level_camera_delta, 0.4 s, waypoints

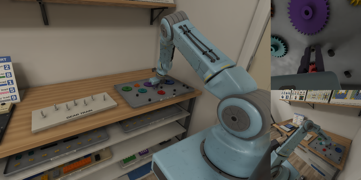R 159 435 912, -18 95 24, 80 0 60, 14. Camera 455, 1 45 89, 100 -1 0

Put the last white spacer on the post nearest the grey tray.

R494455495500499500486
